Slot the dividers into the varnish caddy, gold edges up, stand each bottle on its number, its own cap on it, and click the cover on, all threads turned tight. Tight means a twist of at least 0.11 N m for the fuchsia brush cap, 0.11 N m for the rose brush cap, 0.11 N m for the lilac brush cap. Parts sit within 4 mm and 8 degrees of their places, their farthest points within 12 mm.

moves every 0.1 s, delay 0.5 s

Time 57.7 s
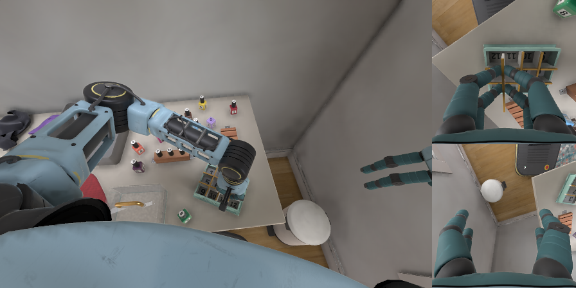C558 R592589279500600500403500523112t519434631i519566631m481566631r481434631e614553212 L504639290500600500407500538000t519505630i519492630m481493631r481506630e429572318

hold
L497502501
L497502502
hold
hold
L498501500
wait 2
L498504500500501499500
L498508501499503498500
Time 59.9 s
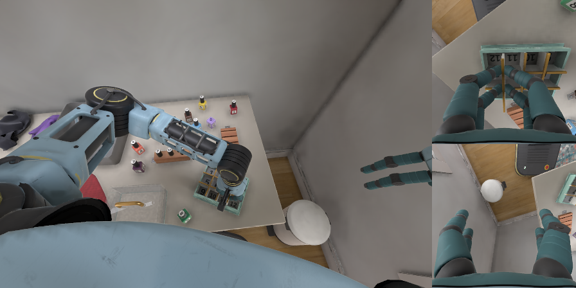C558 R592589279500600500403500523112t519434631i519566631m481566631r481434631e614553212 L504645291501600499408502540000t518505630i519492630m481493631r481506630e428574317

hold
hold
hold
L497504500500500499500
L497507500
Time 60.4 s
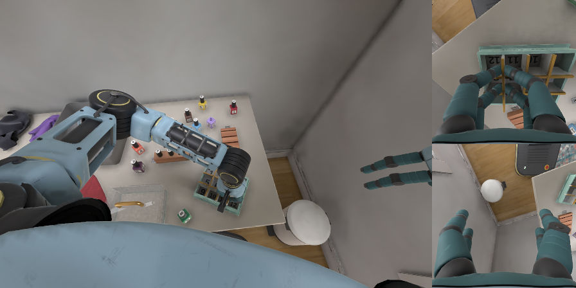C558 R592589279500600500403500523112t519434631i519566631m481566631r481434631e614553212 L504649291501600499408502540000t519505630i519492630m481493631r481506630e428576316

L497509500
L498509500
L498509500
L498508500
hold
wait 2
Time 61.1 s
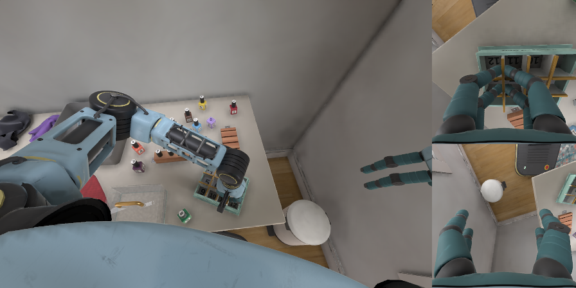C558 R592589279500600500403500523112t519434631i519566631m481566631r481434631e614553212 L504650291502600499408502540000t519505630i519492630m481493631r481506630e428577316

hold
hold
Lt500485492i500524485m500525485r500477486
Lt500499500i500499500m500499500r500499500
Lt500502500i500498500m500498500r500502500
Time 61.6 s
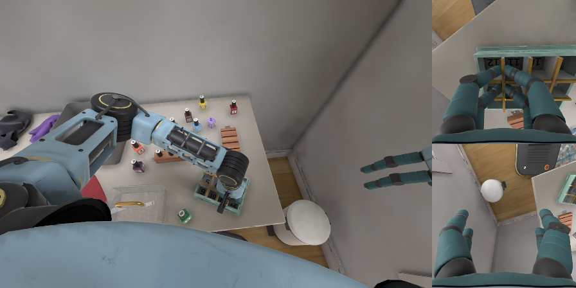C558 R592589279500600500403500523112t519434631i519566631m481566631r481434631e614553212 L504652291502600499408503540000t519505630i519492630m481493631r481506630e428577316

Lt500504500i500496500m500496500r500504500
Lt500512500i500491500m500491500r500511500
Lt500520500i500482500m500483499r500518500
Lt500515500i500488500m500487499r500514500
Lt500507500i500494500m500492500r500508500
Lm500498500
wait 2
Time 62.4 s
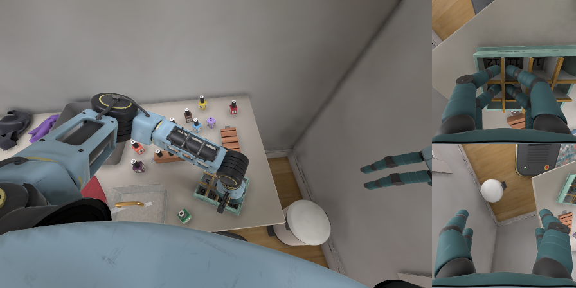C558 R592589279500600500403500523112t519434631i519566631m481566631r481434631e614553212 L504652291502600498408502540012t519513631i519485631m481486631r481513631e428578316

hold
L498497500
L498489500
L498478500
L498467500
L498464500
L498469500e519485506
L498479500
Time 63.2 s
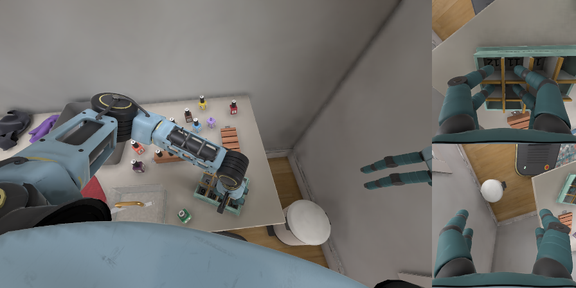C558 R592589279500600500403500523112t519434631i519566631m481566631r481434631e614553212 L504652291502600498408502540032t519524631i519476631m481476631r481524631e428577316

L497489500
hold
hold
L498501500
hold
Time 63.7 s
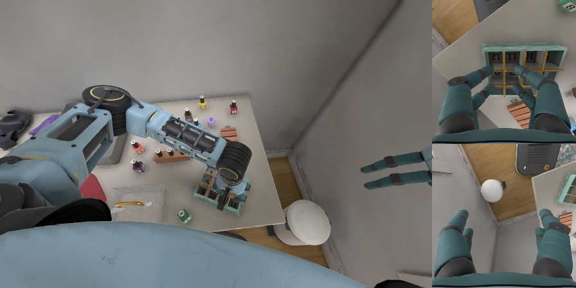C558 R592589279500600500403500523112t519434631i519566631m481566631r481434631e614553212 L504640291502600499408503540032t519524631i519476631m481476631r481524631e427573317

hold
B500500505
B498500519
B497499536
B496499550
B496499555
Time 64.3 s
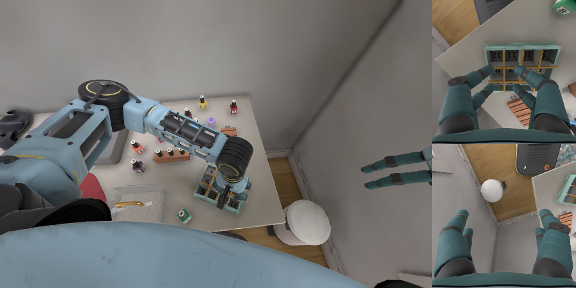C558 R592589279500600500403500523112t519434631i519566631m481566631r481434631e614553212 L504637291502600499408503540032t519524631i519476631m481476631r481524631e427570318

B496499550
B497499538
B498499520
hold
hold
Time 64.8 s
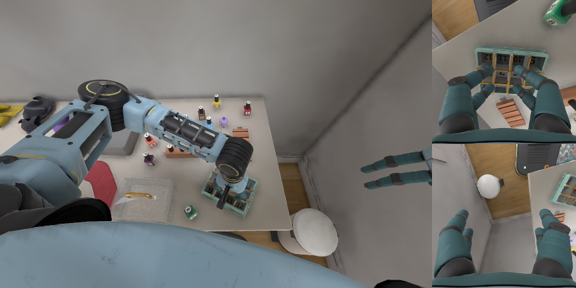C558 R592589279500600500403500523112t519434631i519566631m481566631r481434631e613553210 L504637291502600499408502540032t519524631i519476631m481476631r481524631e429570320

hold
hold
R497500499 L492499505500497500500
L486498512500494500500
L477497523500489500500
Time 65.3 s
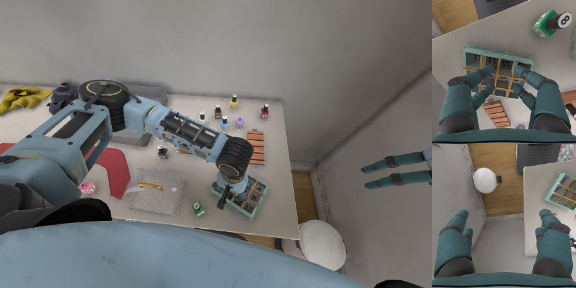C558 R592589279500600500403500523112t519434631i519566631m481566631r481434631e614553212 L504637291502600499408503540032t519524631i519476631m481476631r481524631e427571318

R497500500 L469496533500485500500
L462496542500481501500
L457495548501479501500
L455494551501477501500
L454494551501477501500
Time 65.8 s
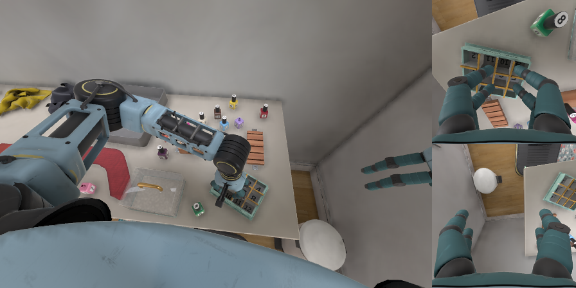C558 R592589278500600500403500523112t519434631i519566631m481566631r481434631e613554212 L502636293502600499407503537032t519524631i519476631m481476631r481524631e425570318

L454494552501477501500
L453494552500477501500e482488494
L453494552500476501500
L453495552500476501500
L453497552500476501500
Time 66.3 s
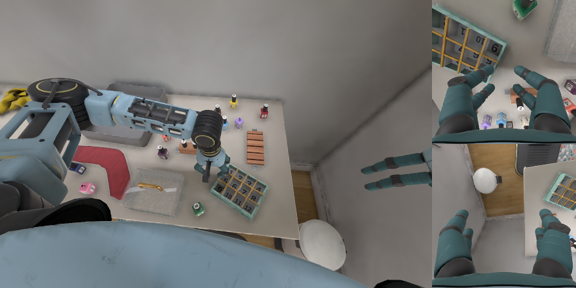C558 R592589278500600500403500523112t519434631i519566631m481566631r481434631e614554211 L488634310502600499401502511032t519524631i519476631m481476631r481524631e408567315

L454502550501477501500
L460511543501479501500
L468520535501481501500
L479524522500487501500
L489523511
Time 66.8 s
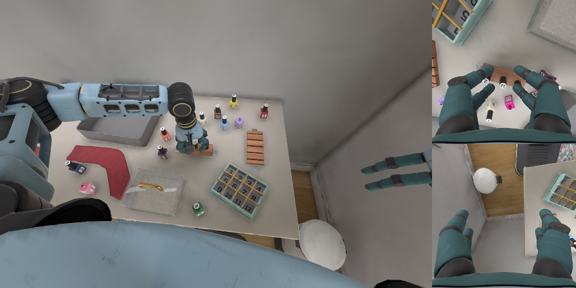C558 R592589278500600500403500523112t519434631i519566631m481566631r481434631e614554211 L470631331501600500402501478032t519524631i519476631m481476631r481524631e394562309

L495516504500497500500
hold
hold
hold
hold
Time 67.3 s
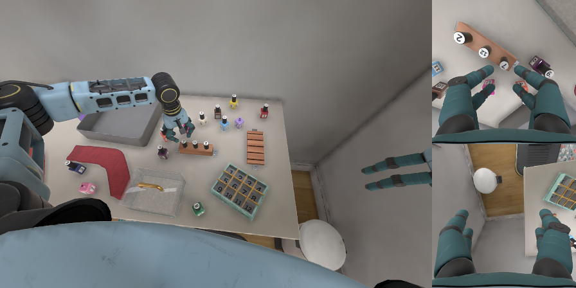C558 R592589278500600500403500523112t519434631i519566631m481566631r481434631e614554211 L457636346500600499411500454032t519524631i519476631m481476631r481524631e390563306

hold
hold
hold
hold
L500501499
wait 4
L499504500t500503500i500497500m500497500r500503500
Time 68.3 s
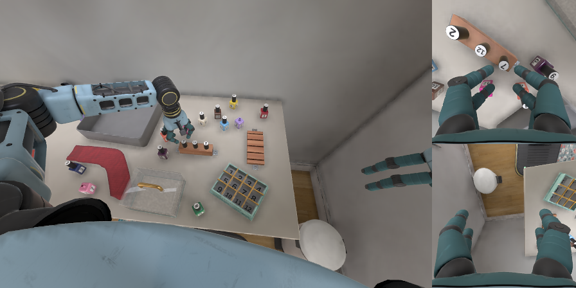C558 R592589278500600500403500523112t519434631i519566631m481566631r481434631e614554211 L456639346500600500412500452032t519524631i519476631m481476631r481524631e391564306

L499507500
L499512500
L499516500m500499500
L499516499e514503509
L499514499
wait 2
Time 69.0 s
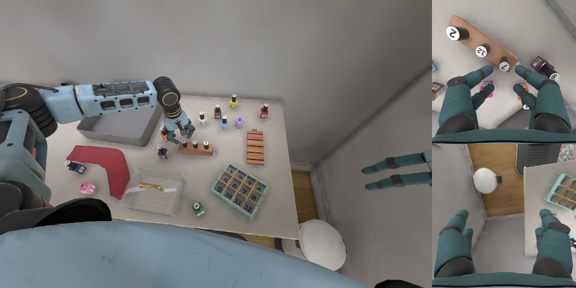C558 R592589278500600500403500523112t519434631i519566631m481566631r481434631e614554211 L457640346500600500412500452035t519526631i519474631m481474631r481526631e391565306

hold
hold
hold
Lt500489500i500512500m500512500r500489500
Lt500497499i500505499m500505499r500495499
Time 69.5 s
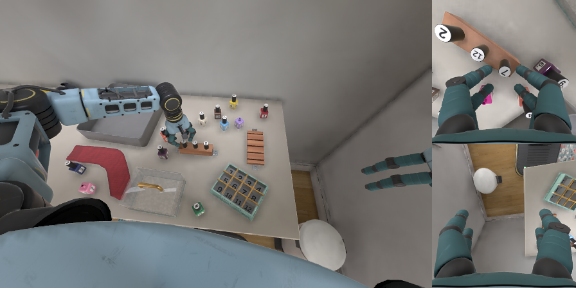C558 R592589278500600500403500523112t519434631i519566631m481566631r481434631e614554211 L457645346500600500412500453037t519527631i519473631m481473631r481527631e392566307

Lt500497500i500503500m500504500r500496500
Lt500495500i500505500m500505500r500495500
Lt500496500i500504500m500504500r500496500
Lt500495500m500505500r500496500
Lt500499500
Lt500495499i500507498m500507498r500493498
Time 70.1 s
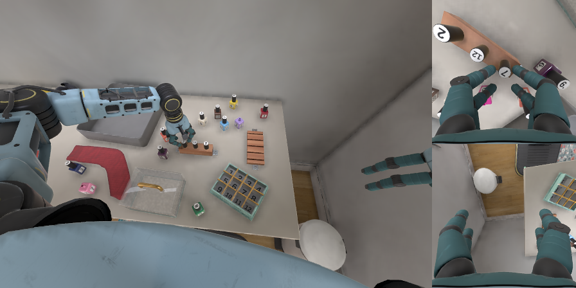C558 R592589278500600500403500523112t519434631i519566631m481566631r481434631e614554211 L457645346500600500412500452026t519521631i519479631m481479631r481521631e392566307

Lt500493497i500512496m500511496r500489496
Lt500492497i500513496m500511496r500489496
L499500500t500491497i500513496m500509497r500491497
L499498500m500505498
L498492500
L498482499t500493498m500503499r500497499
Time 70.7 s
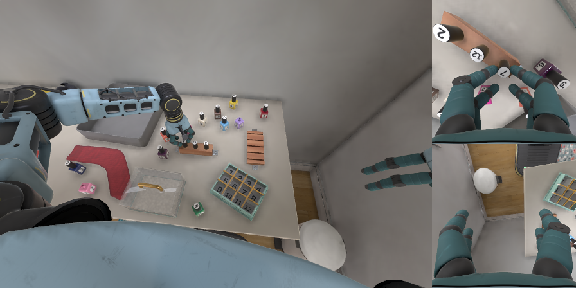C558 R592589278500600500403500523112t519434631i519566631m481566631r481434631e614554211 L457645346500600500412500452018t519517631i519483631m481485631r481516631e392566307

L497470499500496500500i500512495m500502499r500498499
L496458497500489500500t500494498i500511496m500501500r500499500
L487455492500477500500t500495498i500510496m500499500r500501500
L475460485500462500500i500509497
L462469478500451500500i500508497m500499500r500501500
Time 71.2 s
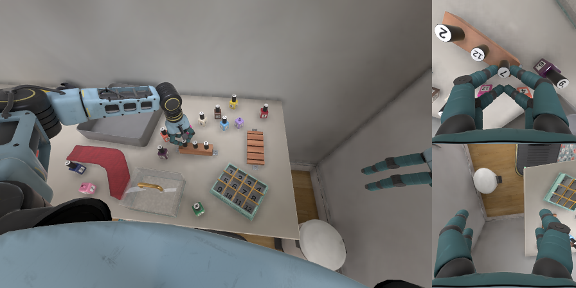C558 R592589278500600500403500523112t519434631i519566631m481566631r481434631e614554211 L457644346500600500412500452015t519515630i519484631m481494628r481507628e392565307

L453478474499444500500i500509497m500501500r500499500e471486473
L449485471499442500500t500492498i500512496m500503499r500497499e472487469
L448491469499441500500i500513495m500504498r500496498
L448494469499440500500
L447495469499440500500t500493498i500511496m500502499r500498499
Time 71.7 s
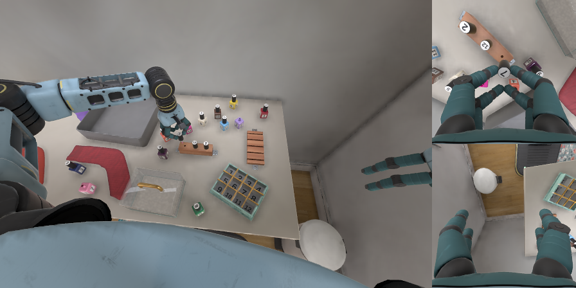C558 R592589278500600500403500523112t519434631i519566631m481566631r481434631e614554211 L454629344500600500424500435016t519516631i519484631m481493628r481508628e386560303

L447495468499441500500t500494498i500509497m500499500r500501500
L447495468499441500500t500495498i500508497m500498501r500502501
L447496468499441500500t500496499i500507498m500498501r500502501
L448496469499441500500m500498501r500502501e489490450
L448495469499441500500e493493447
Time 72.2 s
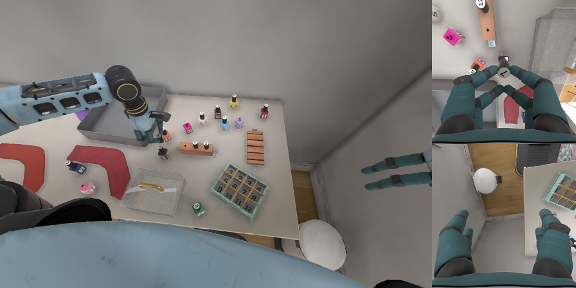C558 R592589278500600500403500523112t519434631i519566631m481566631r481434631e614554211 L435622333500600501492501400016t519516631i519484631m481494628r481507628e372555286

L448495469499441500500e497493445
L448495469499441500500i500507498
L448496469499441500500t500496499i500506498r500501501
L448496469499441500500t500497499m500499501
L448498469500441500500m500498501r500501501e512493450
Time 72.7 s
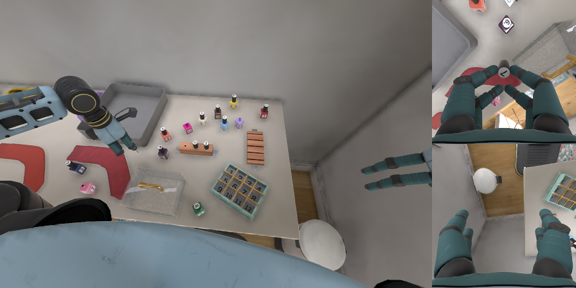C558 R592589278500600500403500523112t519434631i519566631m481566631r481434631e614554212 L415620321500600501567500426016t519516631i519483631m481492628r481509628e364550263

L449504470500441500500i500505498r500501500e513495454
L450511471500442500500m500498500r500502500e514497460
L456521475499444500500t500497499e511497470
L466529481499449500500r500501500e508499480
L477532488499459500500t500495498i500508497m500503499r500497499
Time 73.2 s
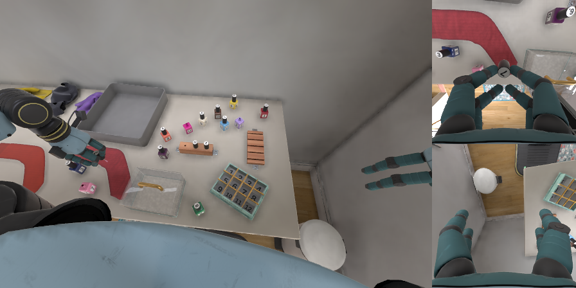C558 R592589278500600500403500523112t519434631i519566631m481566631r481434631e614554212 L394617309500600500600500499017t519516631i519483631m481491629r481510629e365546240

L488531494500473500500t500493497i500511496m500506498r500494498
L494524498500485500500t500492497i500512495m500507497r500493497
L497515499
Lt500494498i500512496m500503499r500497499
Lm500501500r500498500
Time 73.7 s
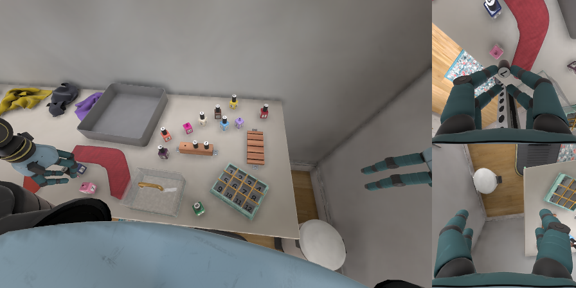C558 R592589279500600500403500523112t519434631i519566631m481566631r481434631e614554212 L376622298500600500572500570017t519516631i519483631m481488629r481512629e369545227

hold
hold
Li500510496r500499499
Lt500495499i500509497m500501500r500500499
L498502501500500500500m500499500r500501500
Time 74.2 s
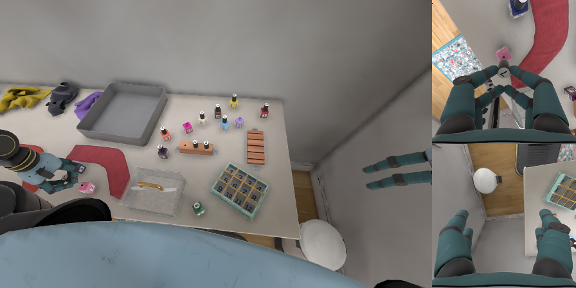C558 R593588278500600500403500523112t519434631i519566631m481566631r481434631e614553212 L374629296500600500552500585015t519515631i519484630m481493627r481507628e368545227

hold
Lt500495498i500508497r500501500
Lt500496499i500507498m500499501r500502501
Li500506498m500498501
Li500507498m500499501
Lm500499500
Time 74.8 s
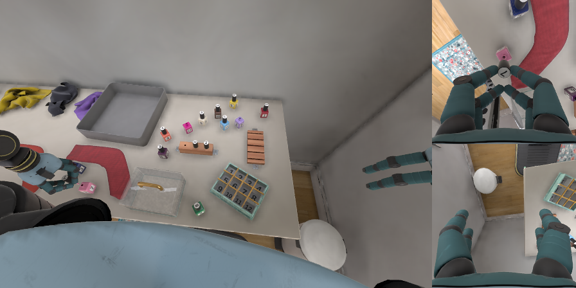C558 R593588278500600500403500523112t519434631i519566631m481566631r481434631e614553212 L374629296500600500552500585016t519516631i519484631m481493628r481508628e368545228

Li500506498m500499500r500501500
Lt500497499i500505499m500498501r500502501
Li500504499m500498501r500503501
hold
hold
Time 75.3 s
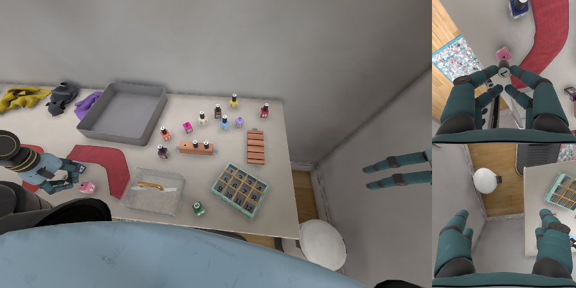C558 R593588278500600500403500523112t519434631i519566631m481566631r481434631e614553212 L374629296500600500552500585016t519516631i519484631m481491629r481509629e368545228

L498507501t500493498i500511496m500505498r500494498
L498512500501500499500t500487494i500521491m500515493r500485493
L498519500t500482491i500529485m500522487r500478487
L498524500m500518489r500482489
L498526500t500482492i500530485m500518490r500482490
L498525500m500517490e499504501
L498521501e499502500
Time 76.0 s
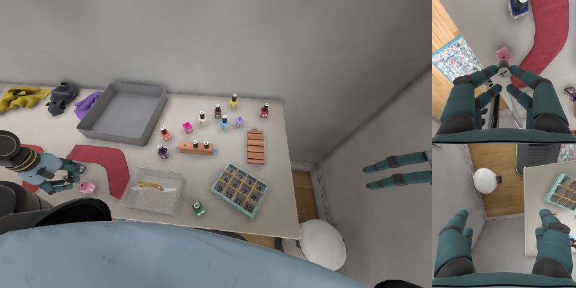C558 R593588278500600500403500523112t519434631i519566631m481566631r481434631e614553212 L374629296500600500552500585016t519516631i519483631m481489630r481511630e368545228

L498518501e500502498
L498516500e500499499
L498515499500502500500
L497510499500513500500
L496507497500526500500
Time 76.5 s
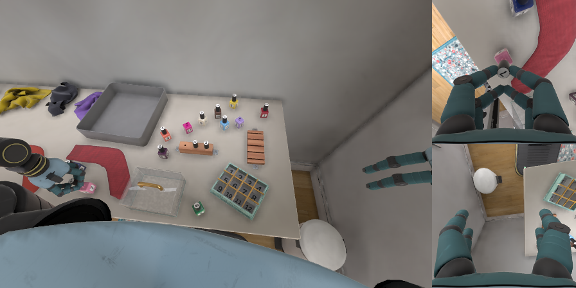C558 R593588278500600500403500523112t519434631i519566631m481566631r481434631e614553212 L373638296500600501552499585014t519514630i519484631m481495627r481505627e367547231

L493506495500543499500e502491495
L491506495500556499500e503492492
L489506495500564499500
L488506496499567499500
L488506498499569499500
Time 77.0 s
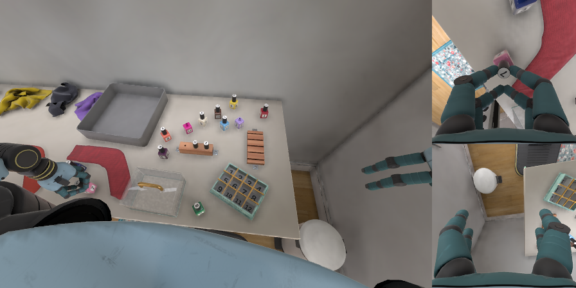C558 R592589279500600500403500523112t519434631i519566631m481566631r481434631e614554212 L373643296500600501555499583014t519514630i519484631m481495627r481505627e366549233

L487506500499570500500e501491499
L488506502499570500500e500492501
L488506504499570500500e500495501
L489506506499570500500e499493504
L490506507499570500500e500495503
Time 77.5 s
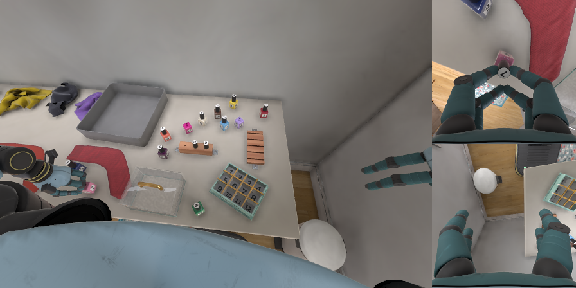C558 R592589279500600500403500523112t519434631i519566631m481566631r481434631e614554212 L371643295501600501596499527014t519514630i519484631m481495627r481505627e366546234

L492506508499570500500e500495504
L494506509499570500500e500496504
L496506510498569500500e499496506
L497506510499569500500e499496507
L500506510499570500500e499495506
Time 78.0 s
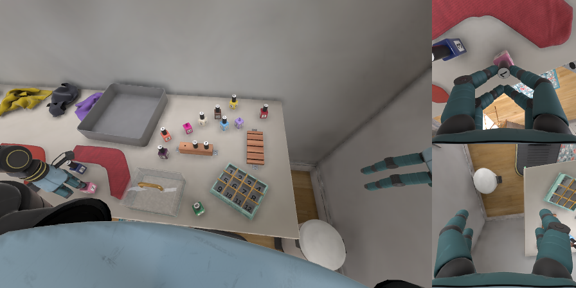C558 R592589279500600500403500523112t519434631i519566631m481566631r481434631e614554212 L367644296501600500578500437014t519514630i519484631m481495627r481505627e365546236

L501506510499570500500e500496504
L503506509499570501500e500496503
L505506508500570501500e500495501
L506506506500570501500e501494500
L507506504500570500500e501494499
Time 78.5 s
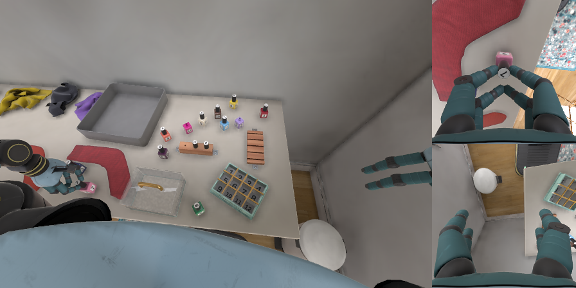C558 R592589279500600500403500523112t519434631i519566631m481566631r481434631e614554212 L365644299500600499495499400014t519514630i519485631m481495627r481505627e364545240

L508506502499570500500e501494498
L508506501500570500500e501493497
L508506499500570500500e501491494
L508506497500570500500e502491495
L507506495500570500500e502491493
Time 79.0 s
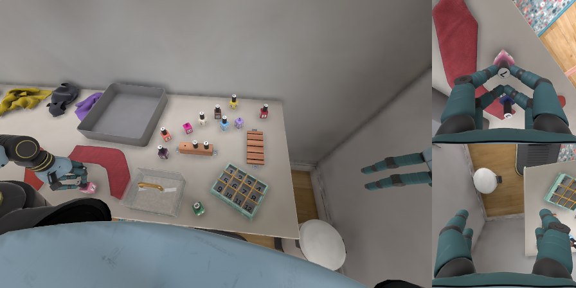C558 R592589279500600500403500523112t519434631i519566631m481566631r481434631e614554212 L367644302499600499416499446014t519514630i519485631m481495627r481505627e364545244

L506506493500569500500e502489490
L504506492500565500500e503490492
L503506492500560500500e503490492
L501505492500552499500e503491491
L500505494500543499500e502492491
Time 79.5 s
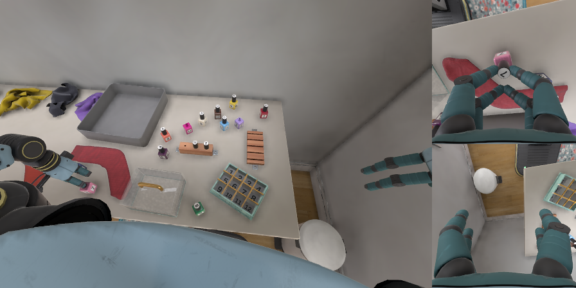C558 R592589279500600500403500523112t519434631i519566631m481566631r481434631e614554212 L371644303498600500407498538014t519515630i519485631m481495627r481505627e364544245

L499505495500529499500
L498505497
hold
hold
hold
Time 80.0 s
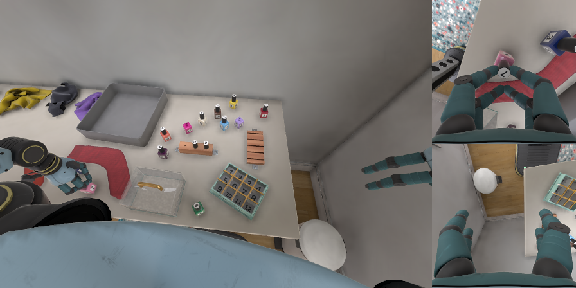C558 R592589279500600500403500523112t519434631i519566631m481566631r481434631e614553212 L374644300498600501468498595014t519515630i519485631m481495627r481505627e364541244

hold
hold
L498502500
L498499500499498500500
L498498502499487500500
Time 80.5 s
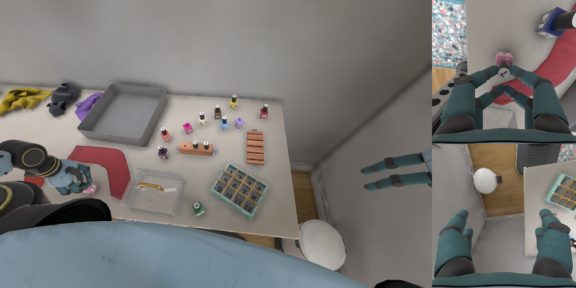C558 R592590278500600500403500523112t519434631i519566631m481566631r481434631e614554212 L374644299499600502493498600014t519515630i519485631m481495627r481505627e364541243

L497499504500474500500
L496500506500457500500
L495501507500444499500e501502497
L493502508500436499500e500503495
L491502507500433499500t500482493i500530484e500504495
L490502506500432500500e500503495
L489502504500431500500
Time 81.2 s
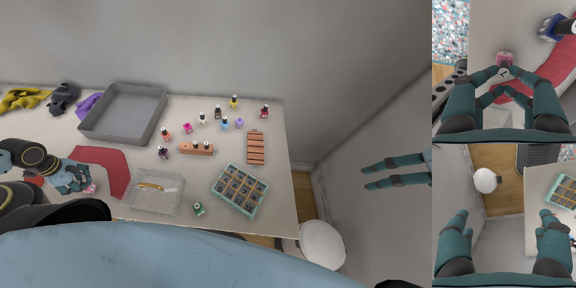C558 R592589278500600500403500523112t519434631i519566631m481566631r481434631e614554212 L374644299498600501482499598014t519515630i519484631m481495627r481505627e365541243

R498500501 L489502503500431500500
L488502501500431499500
L488502499500431499500e502499491
L488502497500431499500e502499489
L489502496500431500500e502499487
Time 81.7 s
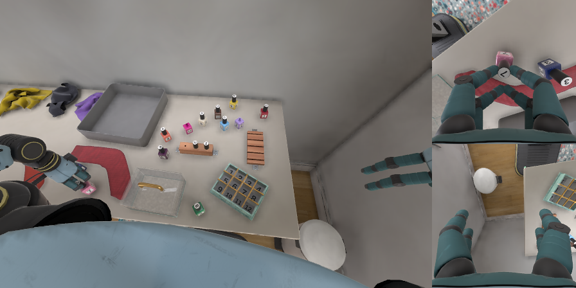C558 R593589278500600500403500523112t519434631i519566631m481566631r481434631e614554212 L372643302498600500415499552014t519515631i519485631m481495627r481505627e364543244

L490502494499431500500e502497487
L492503492500431499500e503496485
L493503491500430499500e504495482
L495502490500430499500e504495483
L497502490500431499500e504494483
